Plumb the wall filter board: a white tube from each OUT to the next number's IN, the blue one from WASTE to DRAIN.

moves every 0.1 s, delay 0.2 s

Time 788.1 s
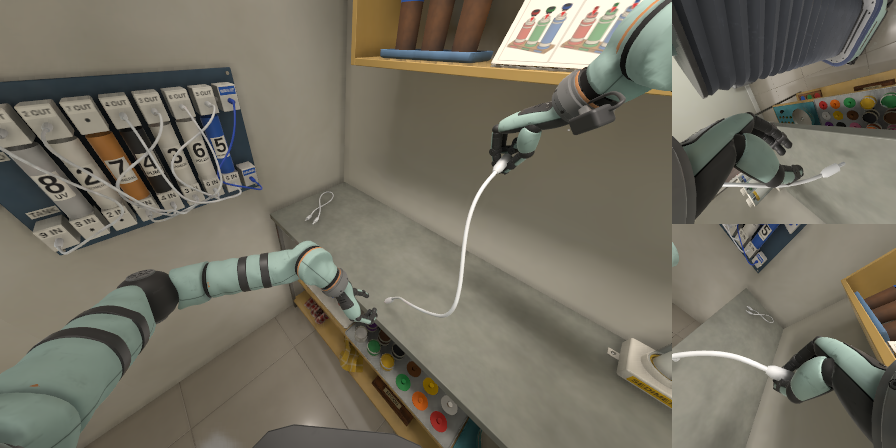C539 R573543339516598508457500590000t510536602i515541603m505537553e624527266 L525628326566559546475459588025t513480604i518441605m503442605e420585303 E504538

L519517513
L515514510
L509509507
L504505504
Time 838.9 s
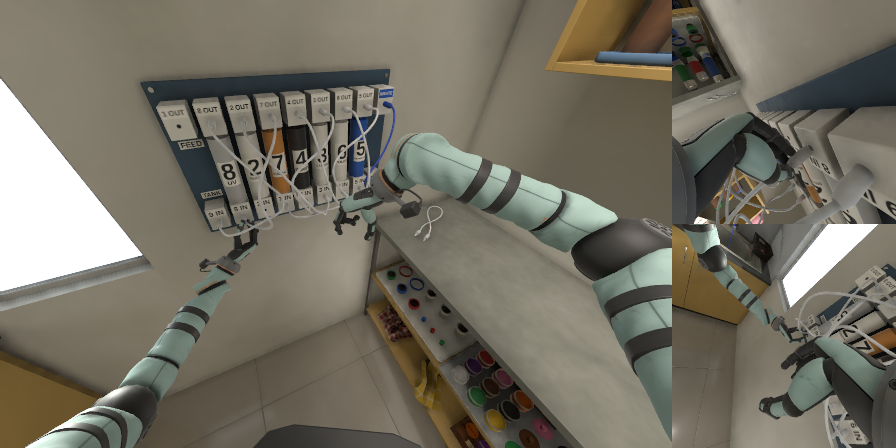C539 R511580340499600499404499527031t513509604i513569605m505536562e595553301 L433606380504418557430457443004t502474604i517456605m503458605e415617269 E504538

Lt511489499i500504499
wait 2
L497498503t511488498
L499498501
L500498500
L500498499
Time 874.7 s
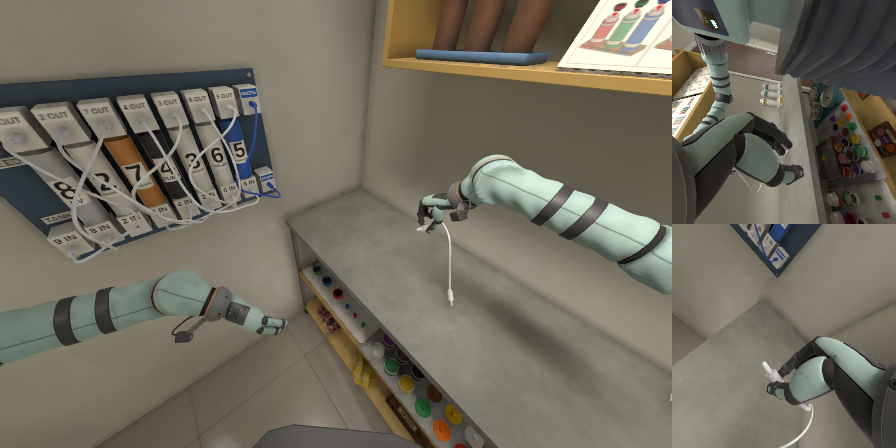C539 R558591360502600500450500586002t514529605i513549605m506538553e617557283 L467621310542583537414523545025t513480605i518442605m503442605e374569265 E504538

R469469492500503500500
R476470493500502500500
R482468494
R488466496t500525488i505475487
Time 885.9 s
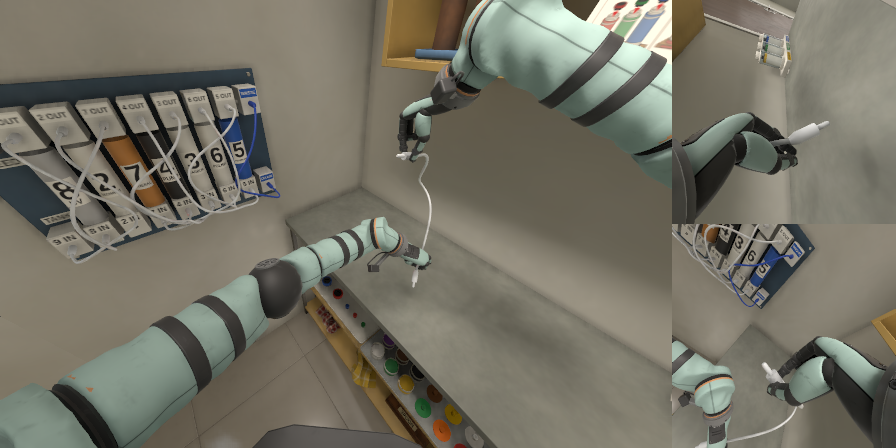C539 R537542354501600500455500589002t514528604i514549605m506538553e601527292 L562628357533587538409517539000t513465605i518455606m503458605e476577302 E504538

Lt500500499i500498499m500497500
Lt500511501i500490500m500488501
Lt500515501i500486500m500486501
Lm500488500
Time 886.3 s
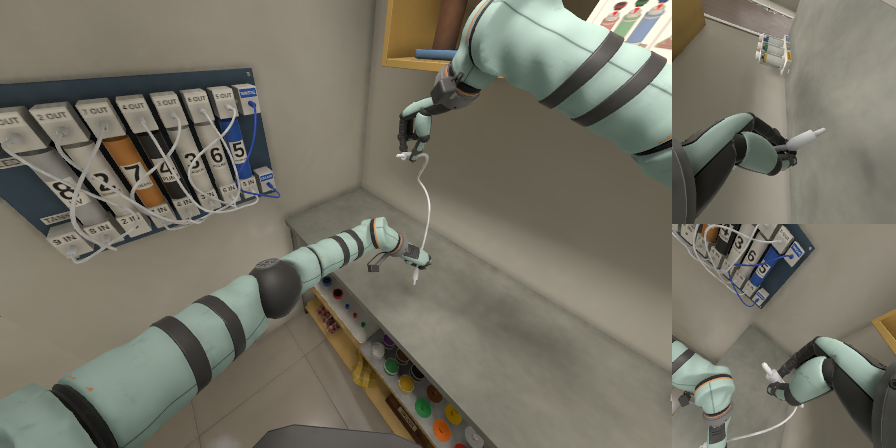C539 R537542354501600500455500589002t514528604i514549605m506538553e601527292 L562628357533587538409517539000t512464604i518455605m504456604e476577302 E504538

Lt500508500
Lm500497500
hold
hold
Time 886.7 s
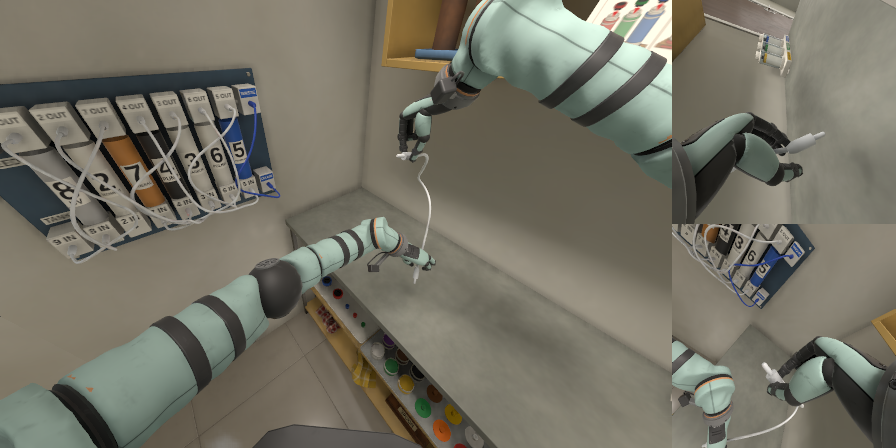C539 R537542354501600500455500589002t514528604i514549605m506538553e601527292 L562628357533587538409517539023t512478605i518442605m504442605e476577302 E504538

hold
L497495498
L495488495e486495509
L494485493e481493512
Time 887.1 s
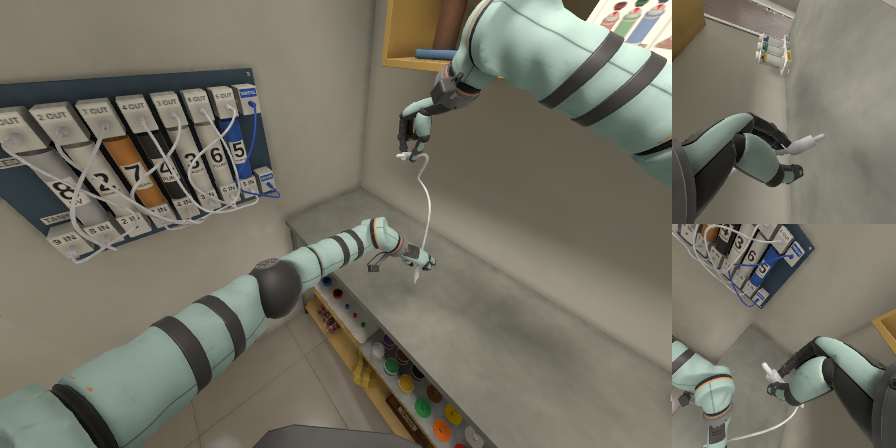C539 R537542354501600500455500589002t514528604i514549605m506538553e601527292 L562628357533587538409517539025t513479605i518442605m504442605e476577302 E504538

L495491494
L497496497499500500500
hold
L499498498
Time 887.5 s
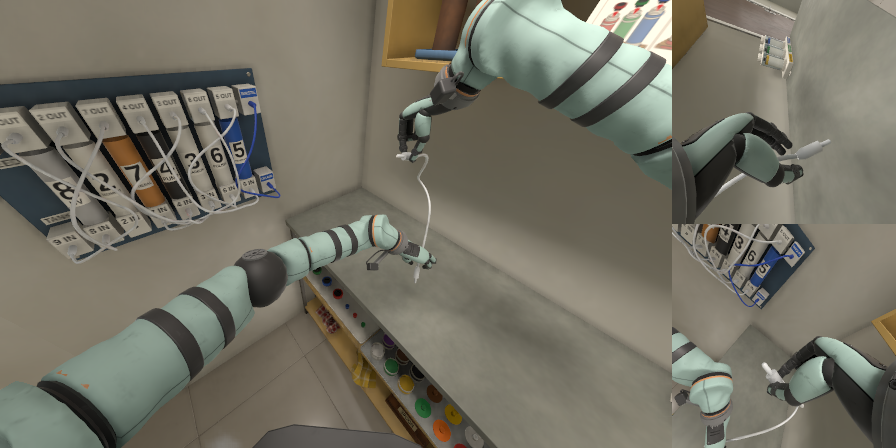C539 R537542354501600500455500589002t514528604i514549605m506538553e601527292 L560624356532587538409517539025t513479605i518442605m504442605e470575306 E504538

hold
hold
hold
hold
hold
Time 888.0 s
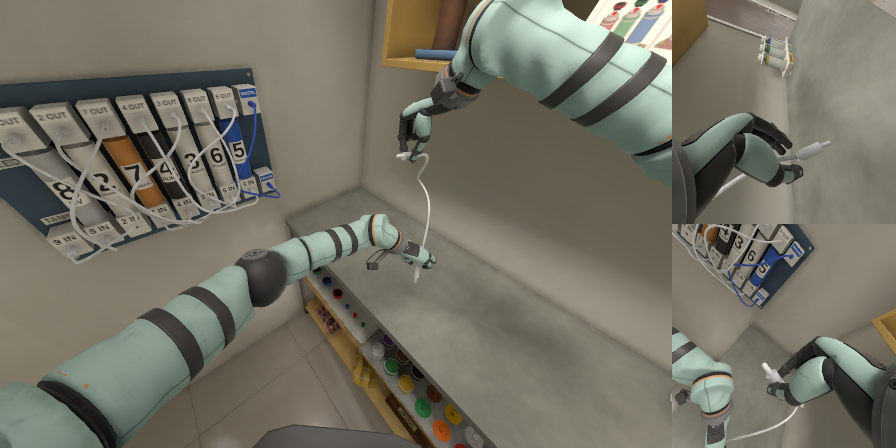C539 R537542354501600500455500589002t514528604i514549605m506538553e601527292 L560624356532587537409517539025t513479605i518442605m504442605e470575306 E504538

hold
hold
hold
hold
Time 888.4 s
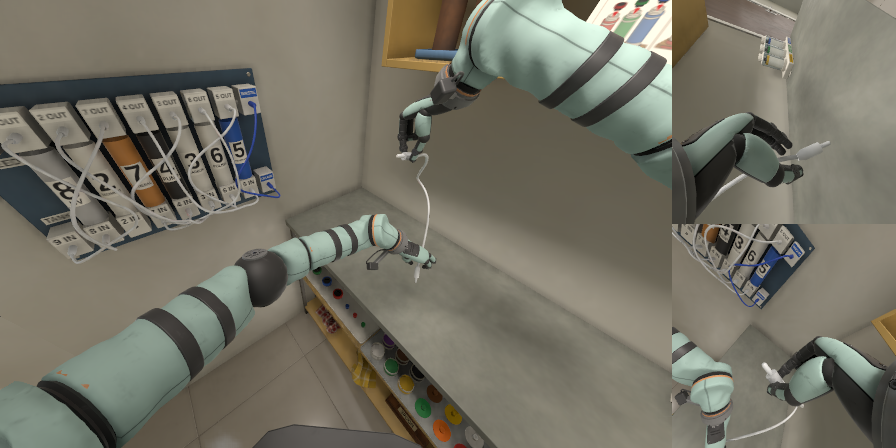C539 R537542354501600500455500589002t514528604i514549605m506538553e601527292 L560624356532587537409517539025t513479605i518442605m504442605e470575306 E504538

hold
L500503498500500501500
L501506499500500502500t500496500i500503500m500503500
L501503498t500494500i500505500m500505500
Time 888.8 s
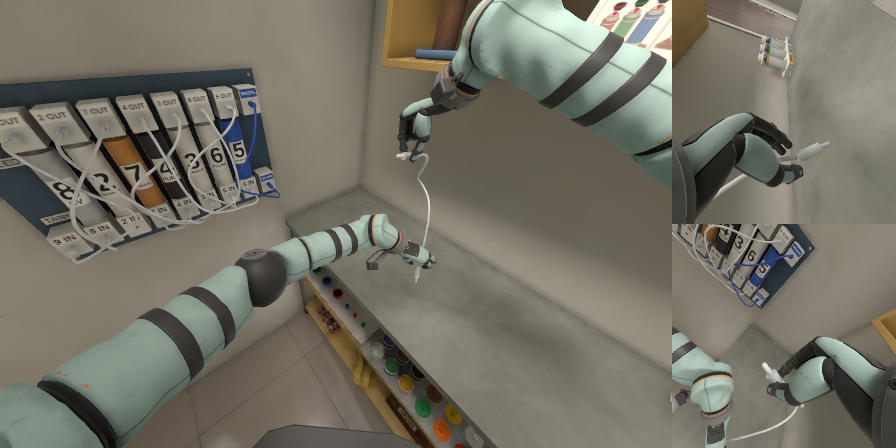C539 R537542354501600500455500589002t514528604i514549605m506538553e601527292 L560625356532587537409517539025t513479605i518442605m504442605e470575306 E504538

L499500498500500501500t500494500i500505500
Lt500495500i500505500m500505500
Lt500495500i500505500m500505500
Lt500495500i500505500m500505500
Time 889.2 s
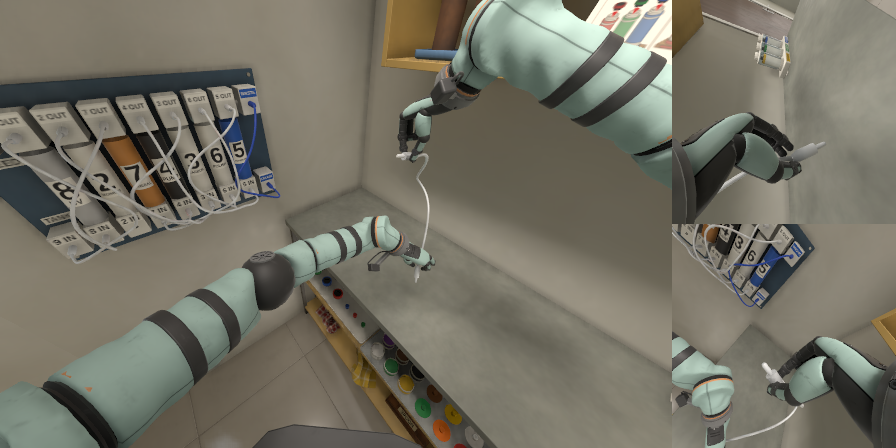C539 R537542354501600500455500589002t514528604i514549605m506538553e601527292 L561627356530588537409515539015t513474605i518447605m504446605e473575304 E504538

Lt500495500i500505500m500505500
Lt500495500i500506500m500505500
Lt500500499m500505500
Lt500500499i500500499m500506499
